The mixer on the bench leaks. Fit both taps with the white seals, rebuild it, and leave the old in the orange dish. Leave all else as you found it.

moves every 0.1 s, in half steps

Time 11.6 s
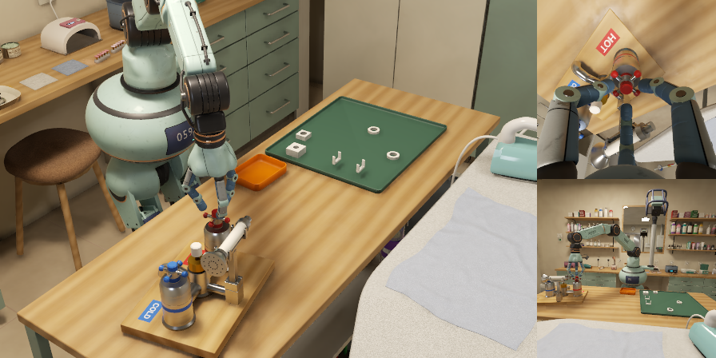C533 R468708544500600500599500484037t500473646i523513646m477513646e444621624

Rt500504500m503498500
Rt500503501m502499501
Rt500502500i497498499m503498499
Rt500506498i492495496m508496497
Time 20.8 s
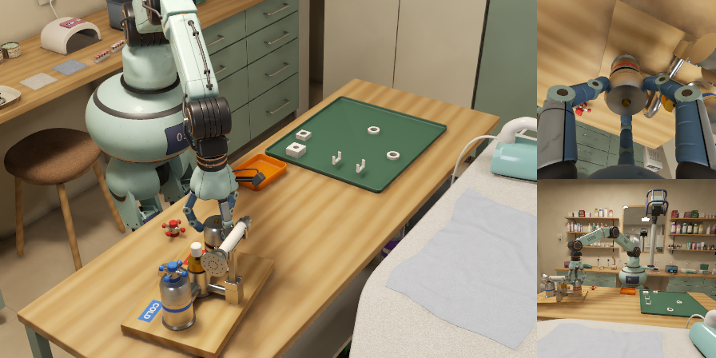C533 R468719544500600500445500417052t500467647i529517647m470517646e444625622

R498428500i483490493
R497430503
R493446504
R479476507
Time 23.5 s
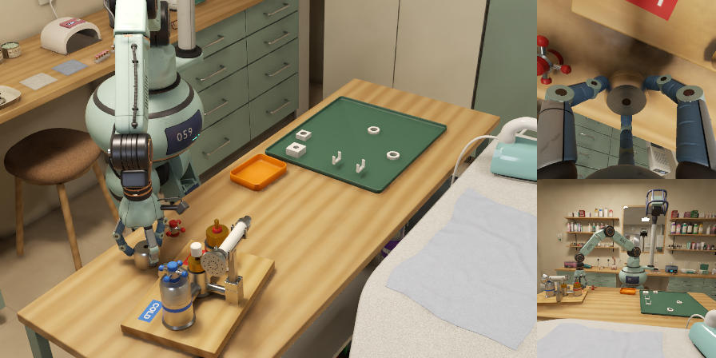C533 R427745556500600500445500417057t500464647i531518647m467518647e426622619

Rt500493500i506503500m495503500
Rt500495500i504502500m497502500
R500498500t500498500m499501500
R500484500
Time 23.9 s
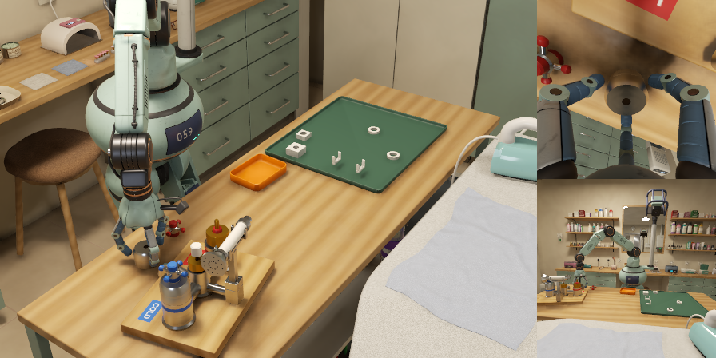C533 R427744556500600500445500417066t500459647i535520647m464520647e426622619

R500464500500502500500t500504500i497498500m503498500
R500436500500518500500t500503499i496498499m504498499
R500414500500538500500t500502500i498499500m502499500
R500400502500552500500t500504499i495497499m505497499
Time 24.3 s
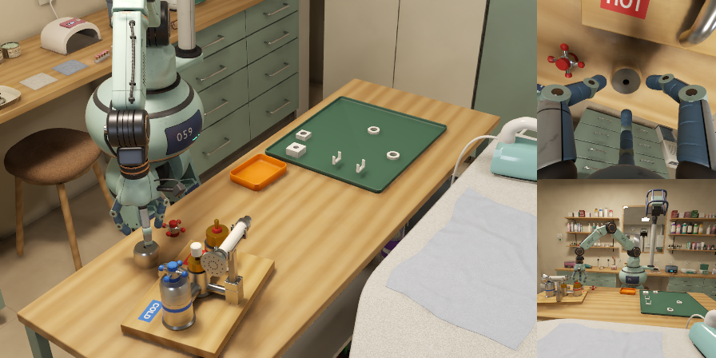C533 R427731556500600499433500426060t500462646i532519646m467519646e426614624

R500396502502556500500t500501500i500500501m500500501
R500394500502556500500
R500394500500556500500
R508396498500562502500i501500500
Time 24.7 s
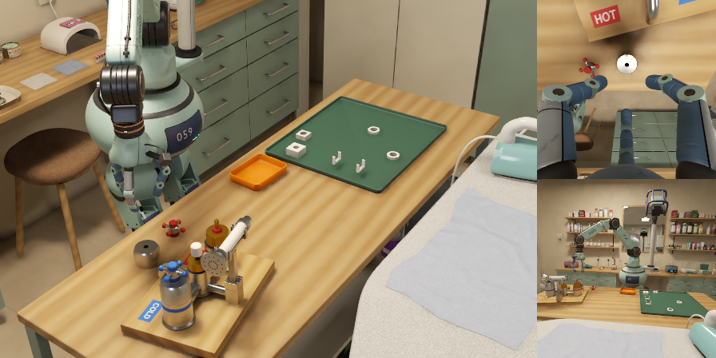C533 R428705556500600499406500466058t500463646i532519647m467519647e425604633

R521404493502570502500
R540430487502576500500
R558460483500576500500
R575494477500574500500
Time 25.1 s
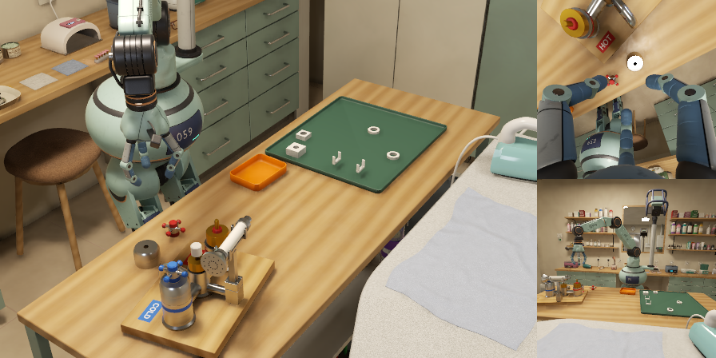C533 R438692553500600500402500521058t500463646i532518647m467519647e428601636

R589522474500572500500
R592544471500566500500
R590552472500560500500
R585550475500554498500
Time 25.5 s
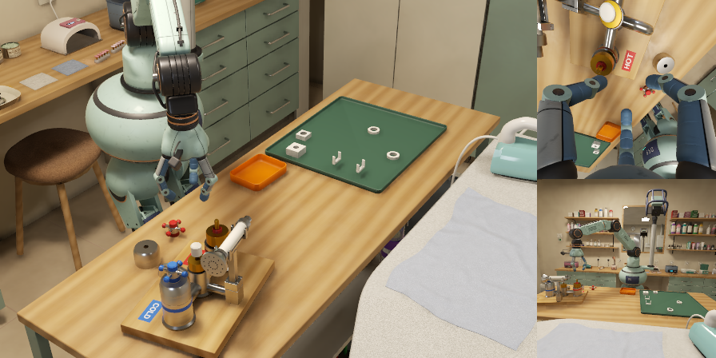C533 R457701547499600501423499564059t500463646i532518647m467519647e437611629

R579548476498552498500
R556552484498546500500
R531560491500540500500
R511564495500526498500
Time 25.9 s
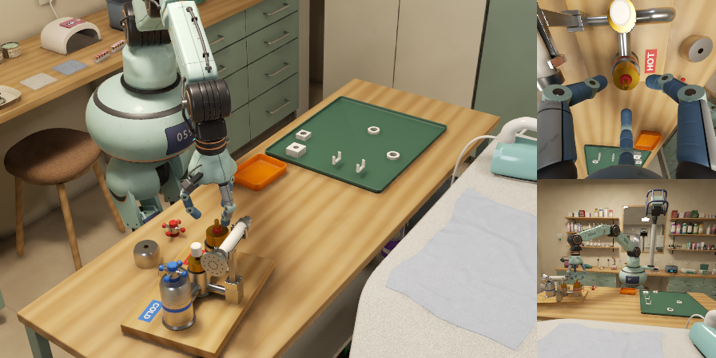C533 R468714544499600501448499585059t500463646i532518647m467519647e444622623

R502564498
R500556500498502500500
R500546500t500502501i496498500m504498500
R500526500t500504501i495497500m505497500
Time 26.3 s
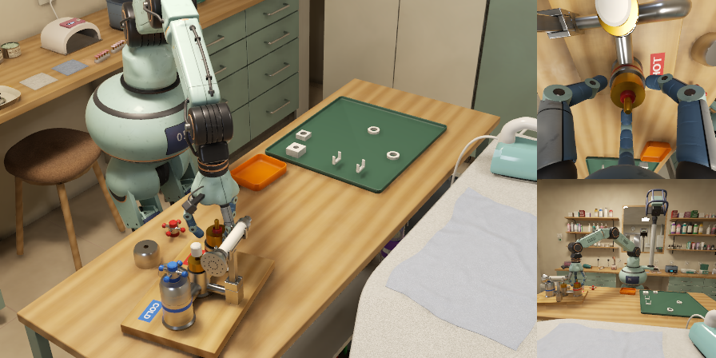C533 R468725544499600500450500587056t500464647i531518647m469518647e445627621

hold
Rt500505500i495497500m505497500
Rt500506500i495497500m505497500
Rt500506500i499500500m505497500
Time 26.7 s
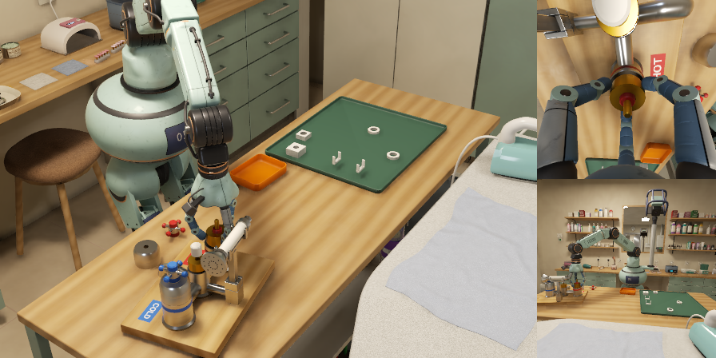C533 R468725544499600500450500587045t500470647i527515647m473515647e445628621

Rt500506499m501500499
Rt500502499i495498498m504498498
Rt500507497i488493496m510494496
Rt500511496i483490493m516490494
Rt500514495i480489492m519489492
Rt500513495
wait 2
R500498500500490498500
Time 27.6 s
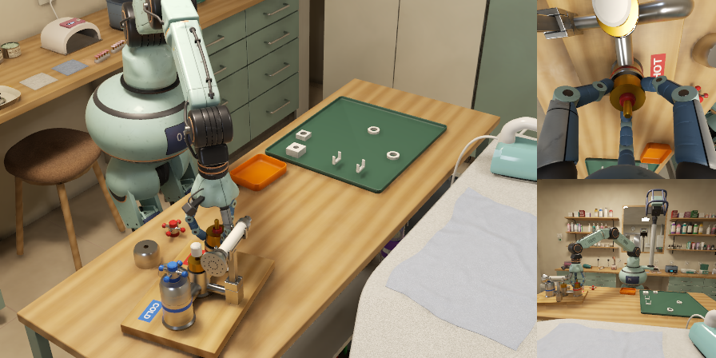C533 R468725544499600500450500587042t500473646i526514647m475514647e445628621

R500498500500474498500
R500498500500452500500
R500498500500430500500
R500498500500412500500m519492492
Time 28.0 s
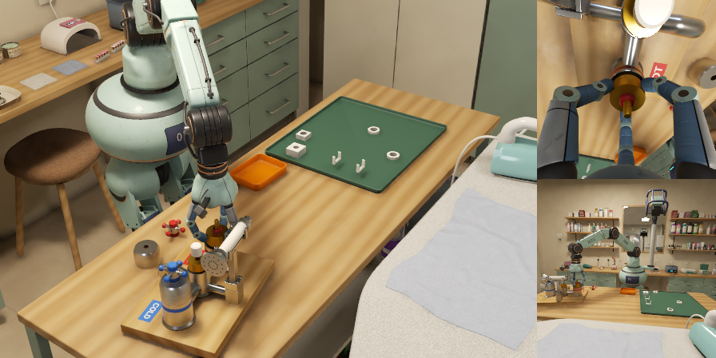C533 R468725544500600500423500564041t500473646i525515647m474514647e445628621

R500496500500400500500
R500498500500394500500
R500498498500394500500
R500498498500394500500
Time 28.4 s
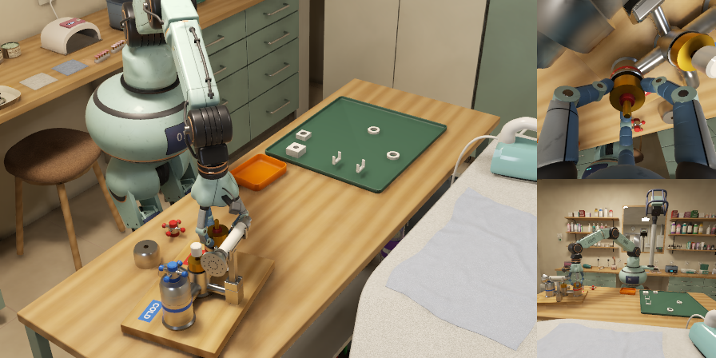C533 R468725544500600500400500492041t500473646i525515647m474514647e445628621

R498498498500394500500
R498496498500394500500
R500498498500394498500i483489492m521493492
R500498498500394498500
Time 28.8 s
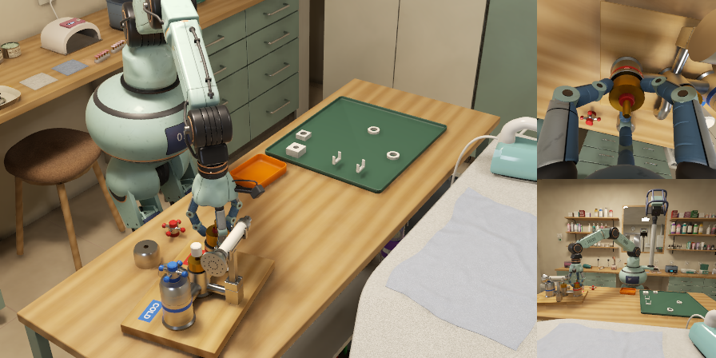C533 R468725544500600500436500423041t500472646i525514647m473513647e445628621

R500496498500394500500
R499498496500394500500
R500498498500394500500
R502496498498394500500
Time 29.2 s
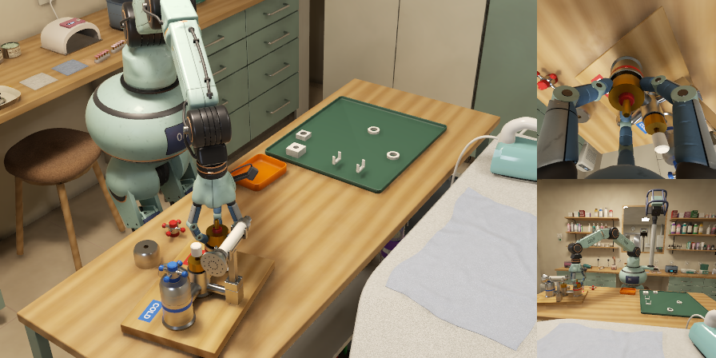C533 R468725544500600501511501401041t500471646i526513647m474513647e445628621

R502498498498392498500
R502498498500394498500
R502498498500394500500
R502498498500394500500
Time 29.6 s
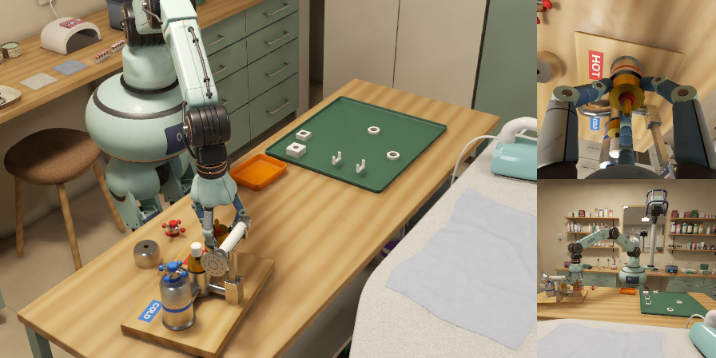C533 R468725544500600500579500439041t500471646i526513647m475514646e445628621

R502498498500392500500t500514495i481492493m519494493
R502498498498394500500
R502498500498394500500
R502498500500394500500
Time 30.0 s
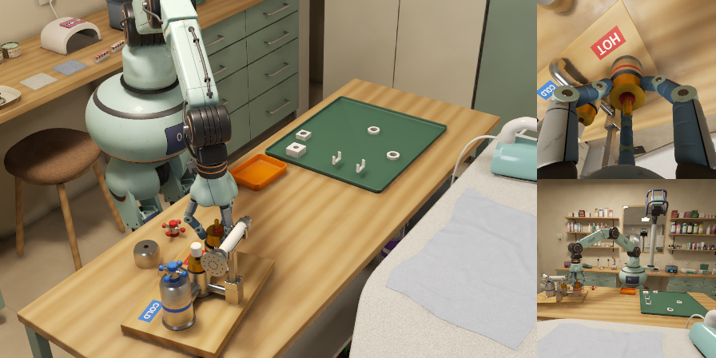C533 R468725544500600500599500515042t500472646i527514647m475514647e445628621

R502498500500392500500
R502498500500394498500
R502498500500396500500
R502498500500392500500i480491492m518492492
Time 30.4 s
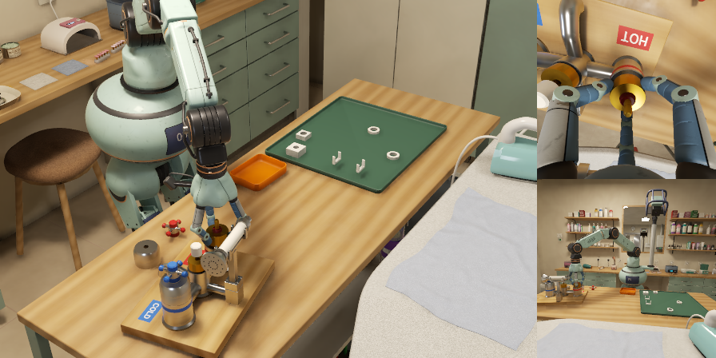C533 R468725544500600500566500575042t500472646i527514647m475515647e445628620

R502498500500394500500
R500498500498412498500
R500498500498430498500
R500498500500462500500
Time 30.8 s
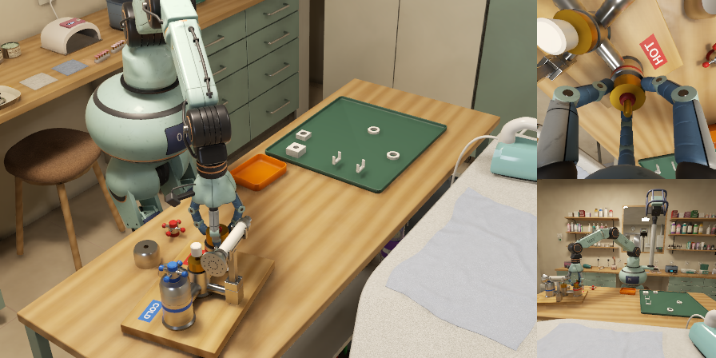C533 R468725544500600500495500600042t500473646i526515647m475515647e445628621

R500498500500488500500
R500498500500498500500
hold
hold
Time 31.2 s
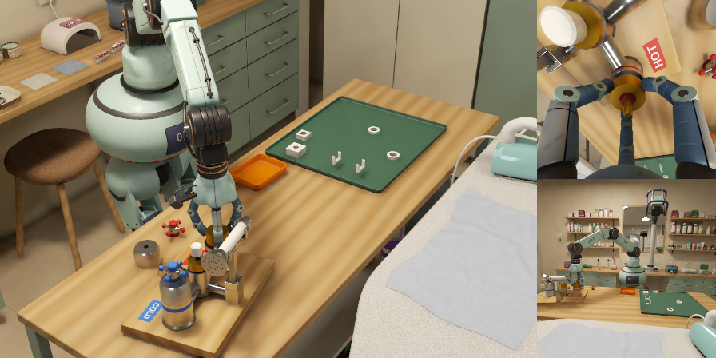C533 R468725544500600500489500599042t500473646i526515647m475515647e445628621

hold
hold
R500496500
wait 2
R500496500500502500500t500506498i490495497m510495497
R500496500500506500500t500499500i499500500m501500500
R500496502500516500500t500498500i502501500m498501500
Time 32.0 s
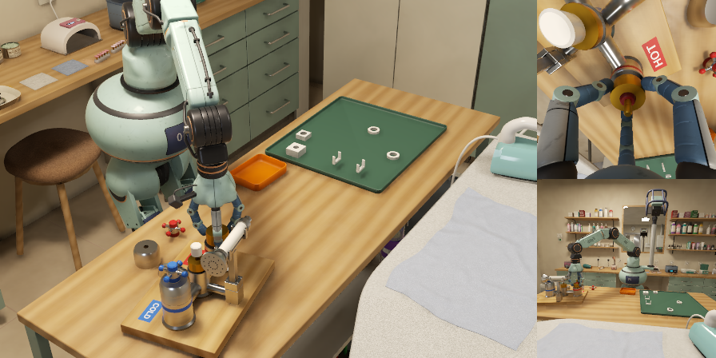C533 R468725544500600500493500600044t500471647i527515648m474516647e445628621

R498496502500532500500t500496500i503502500m496502500
R498500500500564500500t500494500i504503499m495503499
R500502500500594500500t500493500
R500502500500606500500t500496500i502502499m498501499
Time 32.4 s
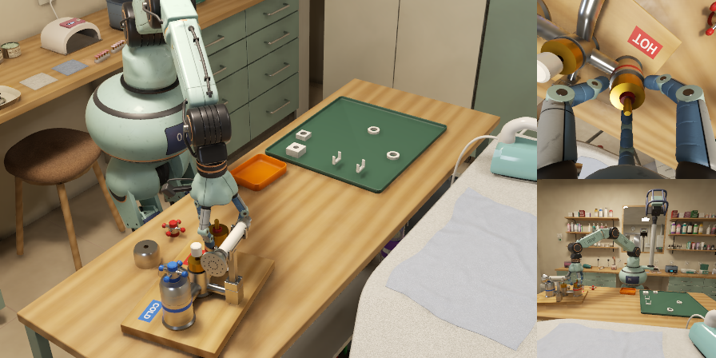C533 R468724544500600500546500589055t500465647i531517647m470518647e445627621

R500500500500608500500i500501500m499500500
R500500502500610500500
R500500502500612500500
R500500500500610500500
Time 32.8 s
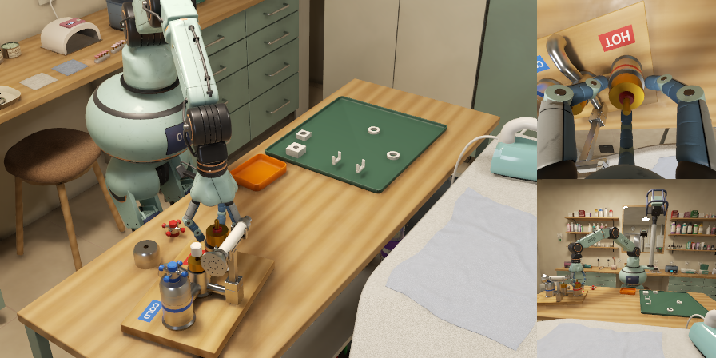C533 R468724544500600500597500526056t500464647i531518647m469518647e445627621

R500500500502610500500
R500500500502612500500
R500500500500610500500
R500500500500608500500
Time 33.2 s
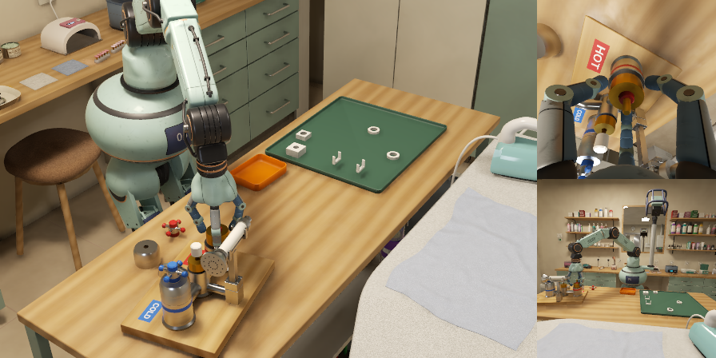C533 R468724544500600500584500446056t500464647i531518647m469518647e445627621

R500500500500610500500
R500500500500612500500
R500500500500612500500
R500500500500610500500
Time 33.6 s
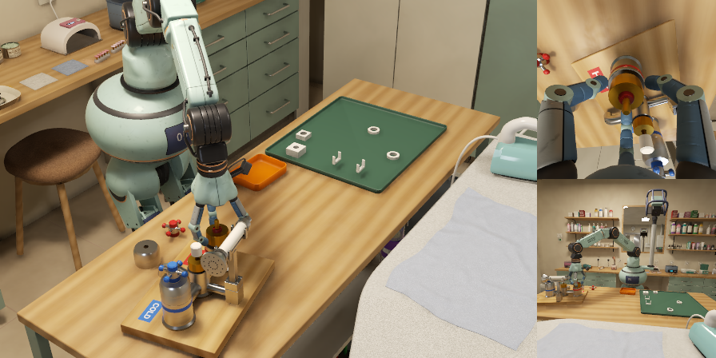C533 R468724544500600500515500401056t500464647i531518647m469518647e445627621

R500500500500610500500
R500500500500610500500
R500500500500612500500
R500500500500610500500
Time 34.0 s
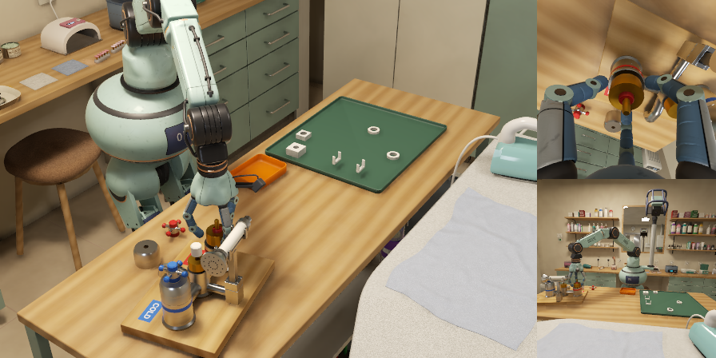C533 R468724544500600500437500422056t500464647i531518647m469518647e445627621

R500500500500610500500
R500500500500612500500
R500500500500610500500
R500500500500610500500
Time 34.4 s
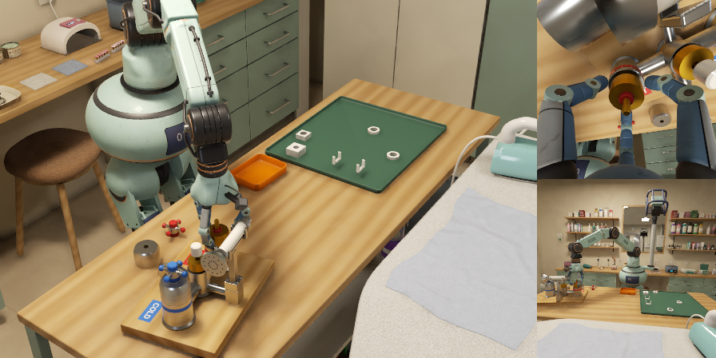C533 R468724544500600500401500484056t500464647i531518647m469518647e445627621

R500500500500610500500t500505500i495497500m504497500
R500500500500610500500
R498500502500610500500t500505500m504498500
R498500502500604500500t500505500i495497500m505498500
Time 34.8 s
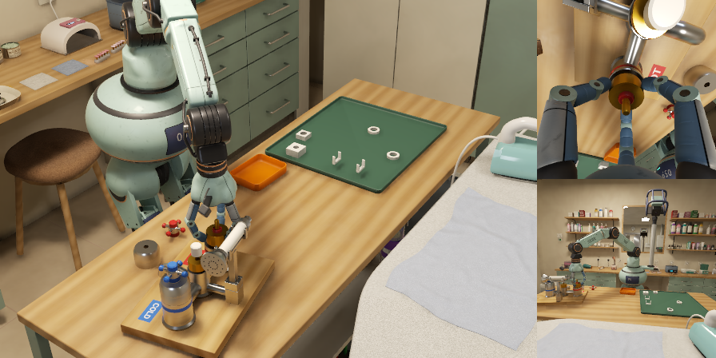C533 R468724544500600500428500569047t500469647i527516647m473516647e445627621

R500498500500590500500t500502500i499499500m505498500
R500500500500550500500t500501500
R500500500500504500500t500503499i495498498m503497499
R500500500500472500500t500508497i489495496m508494496
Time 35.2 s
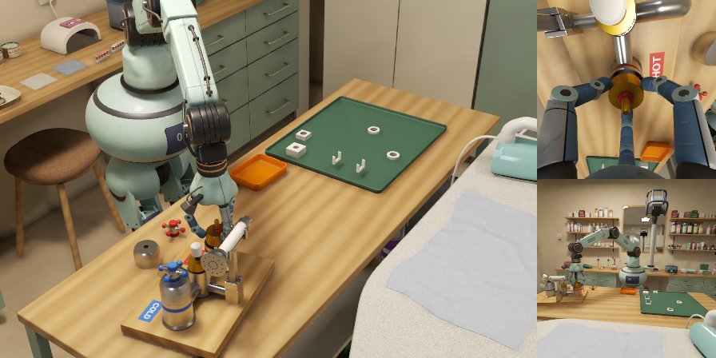C533 R468724544500600500448500585044t500469647i526515647m474515647e445627621

R500500500500450500500t500513496i484492494m513491494
R500500500500422500500i485491494m514492494
R500498500500400500500t500512496i486491494
R500498500500392500500
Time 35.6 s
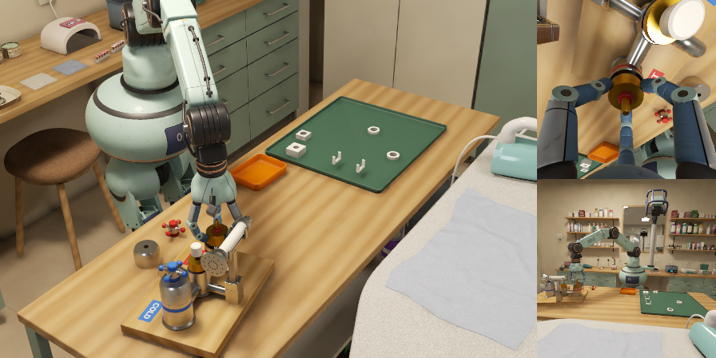C533 R468724544500600500408500539042t500470647i524515646m475514646e445627621

R500498502500390500500
R500498502500390500500
R500498502500392498500
R500498502500390498500
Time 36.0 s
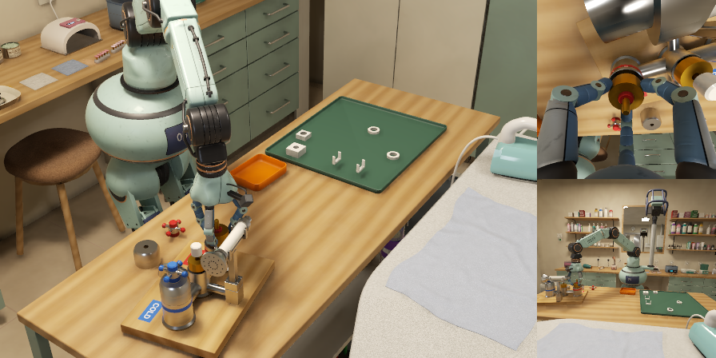C533 R468724544500600500409500458042t500470646i524515646m475515646e445627621

R500498502500390500500
R500498502500390500500
R500498502500390500500
R500498502500392500500
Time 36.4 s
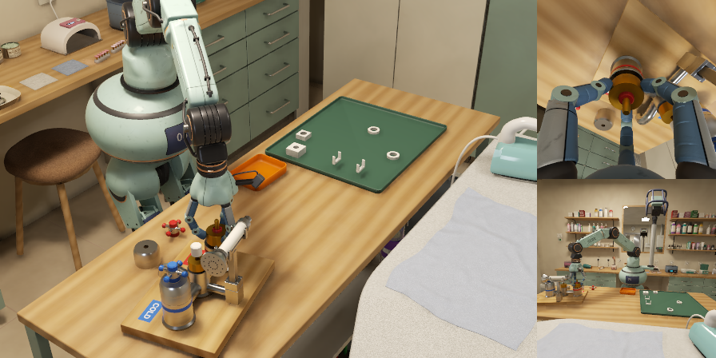C533 R468724544500600500470500405042t500471646i524515646m475515646e445627621

R500498502500392500500i487490494
R500498502500390500500
R498498502500390500500
R498498502500388500500
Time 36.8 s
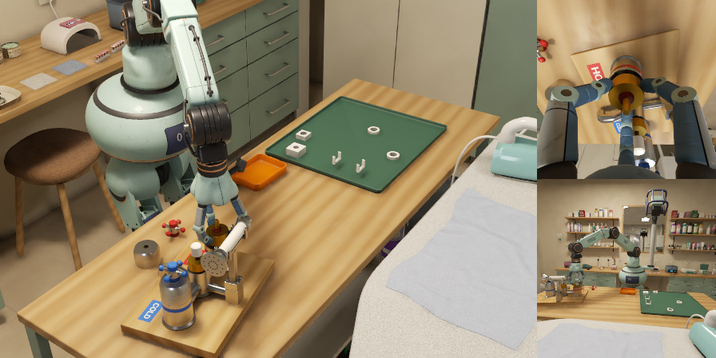C533 R468724544500600500550500414042t500471646i524515646m475515646e445627621

R498498500500388500500
R500498500500390500500
R500498500500390500500
R498498500500390500500
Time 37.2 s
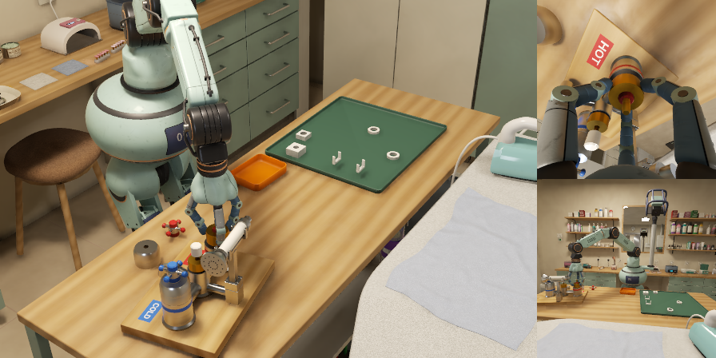C533 R468724544500600500598500479042t500471646i524515646m475515646e445627621

R498498500500390500500
R500498500500390500500
R500498500500390500500
R500498500500390500500
